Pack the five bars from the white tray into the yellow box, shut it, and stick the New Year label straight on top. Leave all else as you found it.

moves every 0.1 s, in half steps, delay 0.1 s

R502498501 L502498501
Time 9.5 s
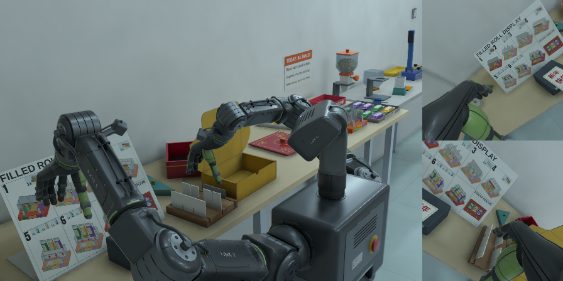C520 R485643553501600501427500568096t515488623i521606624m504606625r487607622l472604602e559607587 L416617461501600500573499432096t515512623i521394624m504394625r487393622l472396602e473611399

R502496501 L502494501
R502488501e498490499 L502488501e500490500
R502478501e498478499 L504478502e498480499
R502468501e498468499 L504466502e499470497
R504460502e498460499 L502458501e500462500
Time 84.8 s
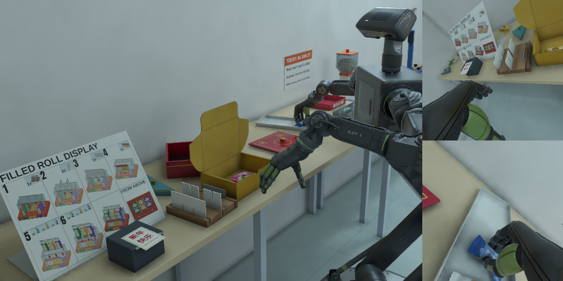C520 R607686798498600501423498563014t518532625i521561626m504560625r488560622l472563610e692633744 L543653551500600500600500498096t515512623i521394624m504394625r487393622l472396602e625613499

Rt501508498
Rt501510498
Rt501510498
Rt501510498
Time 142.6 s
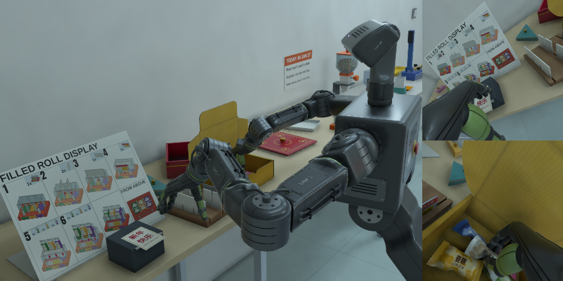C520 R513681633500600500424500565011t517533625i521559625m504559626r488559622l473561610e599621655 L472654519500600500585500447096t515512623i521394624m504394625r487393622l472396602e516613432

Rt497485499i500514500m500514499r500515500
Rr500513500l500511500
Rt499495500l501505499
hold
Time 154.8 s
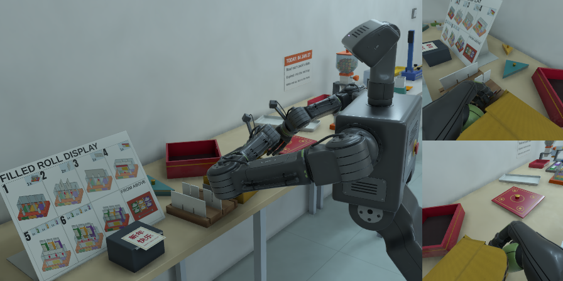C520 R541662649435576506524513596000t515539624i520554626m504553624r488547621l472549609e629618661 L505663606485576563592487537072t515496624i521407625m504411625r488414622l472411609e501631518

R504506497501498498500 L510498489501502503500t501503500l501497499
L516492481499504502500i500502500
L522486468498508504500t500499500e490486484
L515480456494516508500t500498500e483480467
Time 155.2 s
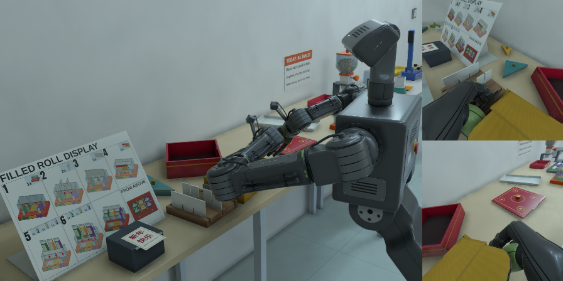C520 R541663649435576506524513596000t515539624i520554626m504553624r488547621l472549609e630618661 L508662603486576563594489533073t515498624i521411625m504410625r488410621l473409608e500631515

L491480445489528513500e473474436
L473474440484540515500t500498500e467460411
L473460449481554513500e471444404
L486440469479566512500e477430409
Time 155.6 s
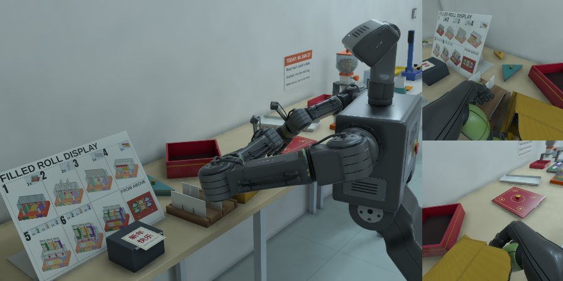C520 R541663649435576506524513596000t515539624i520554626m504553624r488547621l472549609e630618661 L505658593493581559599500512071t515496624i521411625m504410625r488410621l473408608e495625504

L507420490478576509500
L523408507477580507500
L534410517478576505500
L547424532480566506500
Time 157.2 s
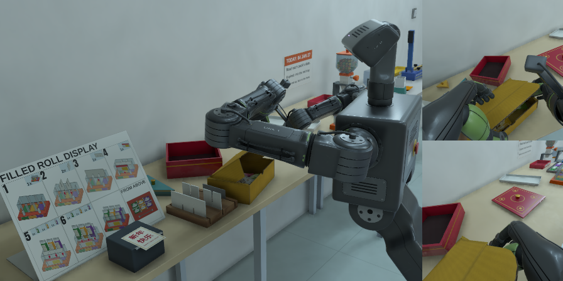C520 R541663649435576506524513596000t514539624i520553626m504554625r488547621l472549609e630618661 L533635614518596521574500433071t515496624i521411625m504410625r488410621l473408608e500596521

hold
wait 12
Rt500507498i500494498m500499499 L504498495500498500500
Rt501500500i500499500m500499500 L507500495500496500500
Rt500498500i500502500m500502500r500502500l500502500 L512502494500492500500
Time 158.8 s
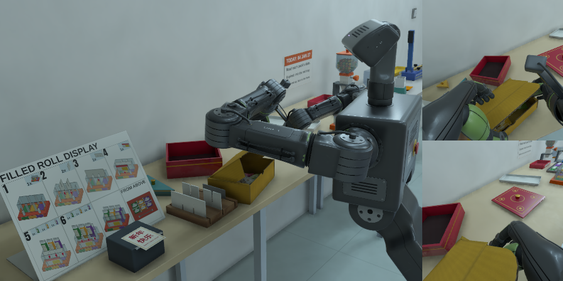C520 R541663649435576506524513596000t514539624i520553626m504554625r488547621l472549609e630618661 L533635613518596521575500434071t515496624i521411625m504410625r488410621l473408608e500596522

Rt500496500i500504500m500505500r500505500l499505500 L514504494500490500500
Rt500490499i499512499m500507499r500517501l500514501 L516504494500490500500
Rt500479500i500526500m500519500r500527501l500524500 L517504493500490500500m500501500
Rt500470500i500528499m500531500r500531501l501526501 L517506493500488500500
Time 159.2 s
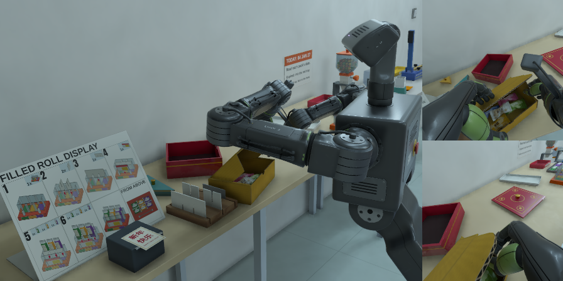C520 R542664649435576506524513596013t514532624i520561626m504559625r488558622l471559610e630619661 L536636613517596522579500439071t515496624i521411625m504410625r488410621l473408608e502596525

Rt500464500i501534500m500536501r500533500l500532497 L517506493500488500500
Rt501472499i501529498m500528501r500527500l499529493 L516504494500490500500
R502496496i501519498m500521500r500520499l500521492 L516504494500490500500
R507496495502494501500t501492498m500511499r500511499l501511494 L516504494500490500500
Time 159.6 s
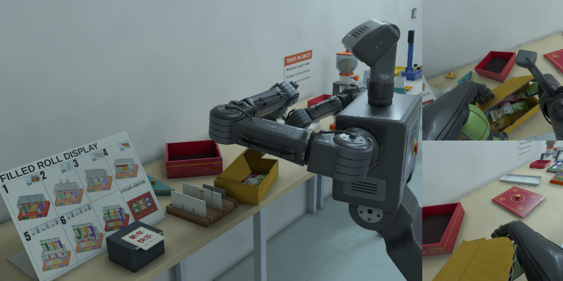C520 R541664649435576506524513596086t515496625i520599626m504595626r488594623l471593608e630619661 L539638612515596523584500445071t515496624i521411625m504410625r488410621l473408608e503596527

R517494493502488501500t500496499r500507499 L517504493500490500500
R532490489504478500500 L514504494500492500500
R546484487506468501500 L509502495498494499500
R551482500508462497500 L506500496
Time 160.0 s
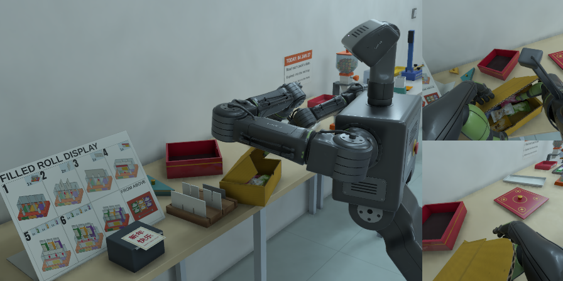C520 R545663647435576501515511598096t515488623i521606624m504606625r488606622l473601604e636617661 L542639611513596525587501452071t515496624i521411625m504410625r488410621l473408608e505595530

R549482519512458493500
R535482542517452488500 Lm501501500
R520484554519448483500 L499500497
R490482544521442475500 L504508495497500501500
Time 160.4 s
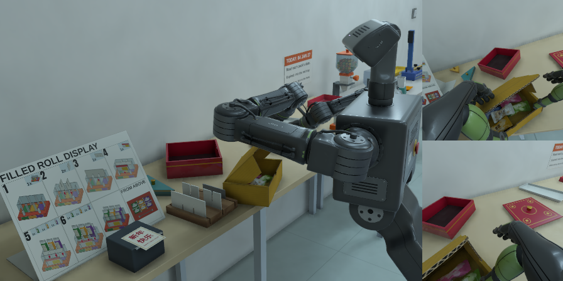C520 R556659653443581486479502598096t515488623i521606624m504606625r488606622l473601604e662610654 L543639611513596524588500453070t515496624i521411625m504411625r488410621l473408608e505596531

R459478525518436467500 L510520494494500504500m500501500
R436476509517432459500 L520538490488500506500e516502526
R425478499516432457500e390490534 L528554487485500508500m499501500e525506536
R421480489516432457500 L531564486482500509500e530516543
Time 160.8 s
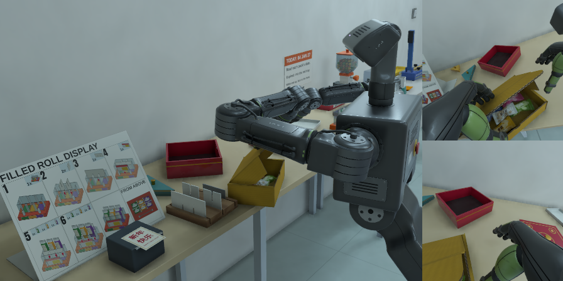C520 R549657658469592477442501581096t515488623i521606624m504606625r488606622l473601604e655610658 L545644610511598520588500453070t515496624i521411625m505411625r488410621l473408608e507596534

R421482480516436459500 L529572485480500510500
R423494456513450469500 L526574488480500508500e527550540
R423508434508466479500 L520570490481500507500t499497500m499505500e521558530
R425520413504484491500 L512552493488500503500t499493501i500503501m500504501r500504500l500504501e516550521
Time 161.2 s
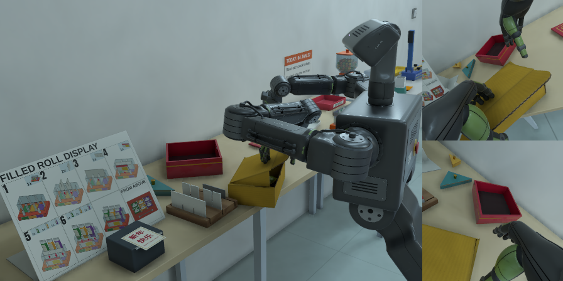C520 R533654654507598481414515549096t515488623i521606624m504606625r488606622l473601604e627606662 L551658608502600507588502453077t516499624i521410625m504405625r488410621l473408608e513601542

R426526400 L510532494491500500500t500488501i500505501
R430526397502500501500 L504514495t500483500i500508500m500506500
R437530405 L502508496t500483500i500508500
R452518430 Lm500505500r500501500l500501500
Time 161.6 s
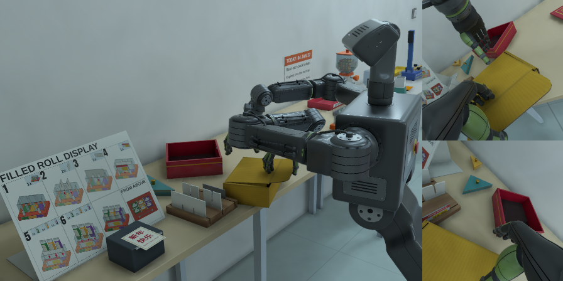C520 R518660634513598484412519543096t515488623i521606624m504606625r488606622l473601604e605607658 L553665607499600500588501453069t515493625i521413626m504406625r488414621l473412609e516608546

R472510457 Lt500492499i500506499m500505500r500504500l500504500
R489502481 Lt500497499i500506499m500505500r500506500l500506500
Lt500507500i500496500m500501500r500495500l500495499
R502498496 Lt500510501m500499500l500492499
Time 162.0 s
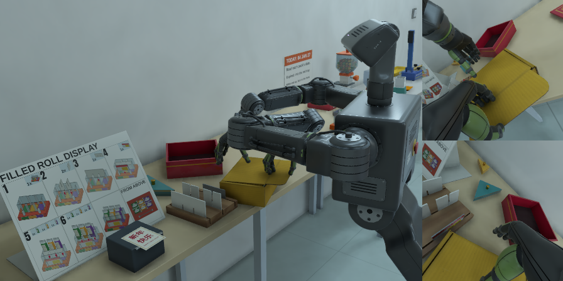C520 R510663624513598484412518543096t515488623i521606624m504606625r488606622l473601604e596609654 L553666607500600500588500453050t515482624i521420625m504414625r488418621l473417609e516608545

Re499492502 Lt500509501i500493501
Lt500509500i500494500m500498500l500499500
Lm500497501l500499500
Lm500498500l500499500
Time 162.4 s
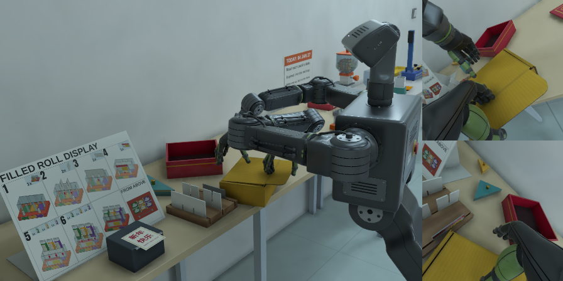C520 R510663624513598484412518543096t515488623i521606624m504606625r488606622l473601604e596608654 L553666607500600500588500453066t515493625i521412626m504412625r488410621l472409609e515608545

Ll500499500
hold
hold
hold
hold
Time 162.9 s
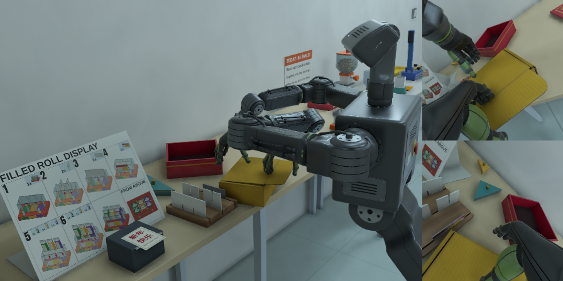C520 R510663624512598484412518543096t515488623i521606624m504606625r488606622l473601604e596608654 L553666607500600500588500453070t515496624i521410625m504411625r488410621l473409609e515608545

Lm501498501l500499500
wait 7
Lm499500500
hold
hold
R506500492500498500500
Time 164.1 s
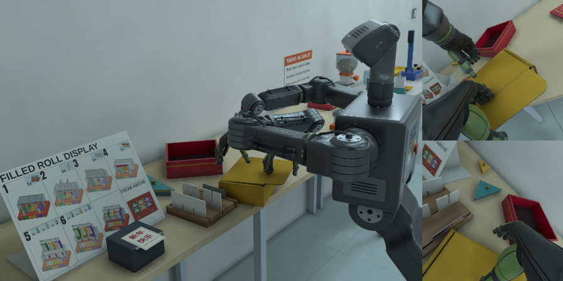C520 R510663624512598484412518543096t515488623i521606624m504606625r488606622l473601604e596608654 L553666607500600500588500453071t515496624i521410625m504410626r488410621l472408608e515608545

R511504486500494500500
R519512478501492503500
R526520473503490504500
R523526476502490505500 L507500495500498500500
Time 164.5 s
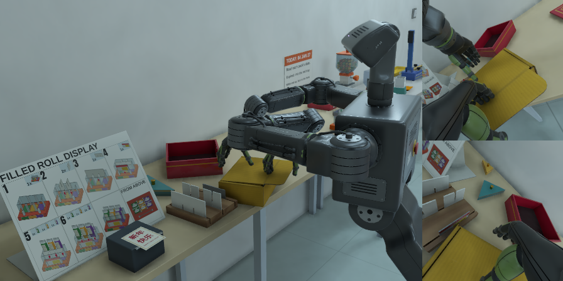C520 R513665621512598485410517539096t515488623i521606624m504606625r488606622l473601604e597609655 L553666607500600500588500453071t515496624i521410625m504410626r488410621l472408608e515608545

R514528485502494505500 L512502493
R509522491503498504500 L524504487500494500500m500501499
R504512495501500503500 L532506484500492500500
R502504496 L537512482500492500500
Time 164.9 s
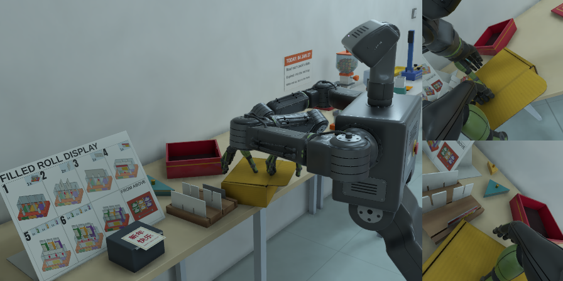C520 R516671618509599487408513536096t515488623i521606624m504606625r488606622l473601604e600613656 L557667605500600500590500456071t515496624i521410625m504410625r488410621l472408608e518610548

R501500498 L535518483500492500500i500501500m501501500
L524530487498494499500e515540510
L512544493m501503501e507560499
L501558498495500496500i500504501m501504501e502564492
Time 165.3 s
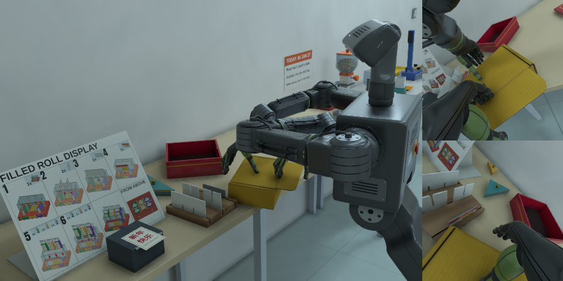C520 R516670618509599487408513536096t515485622i521606624m504606625r488606622l473601604e600613656 L562668603496600503592504461073t515496624i520408624m504408624r488410621l472408608e522616550

Rt500504501 L493570501m501504501e498568486
R496502505t500506502 L496502505498500499500e498498499
L495498506497500496500i502502502m501501502e497482501
Rt499506502 Li501501501e494498495
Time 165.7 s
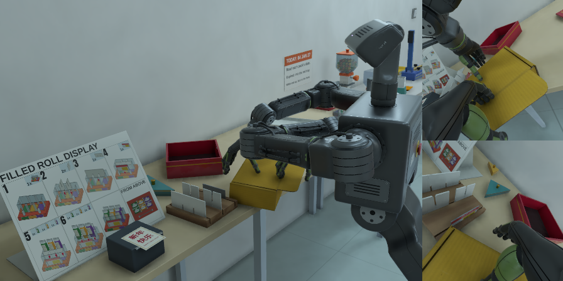C520 R516671618509599487408514536096t515488623i521606624m504606625r488606622l473601604e600613656 L561668604491599507592510461068t515496624i521412626m504413625r488410621l473408608e523617551

Rt499500500 L499506497i500499500m500499501
Lm500497502
Li500498500
L500504496m500497501
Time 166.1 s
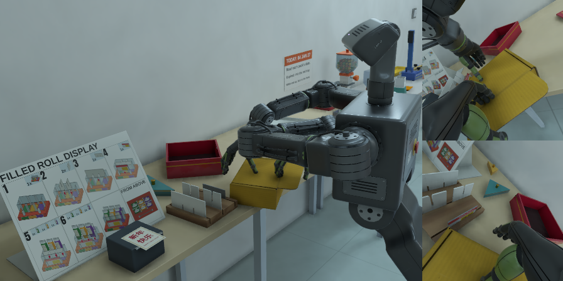C520 R516670618509599487408513536096t515488623i521606624m504606625r488606622l473601604e600612656 L562668604493600506592509461069t515496624i521411626m504413625r488410621l473408608e523617551

L499502497m500496501
L499500497
L499498497m500496501
L499498497m499497501
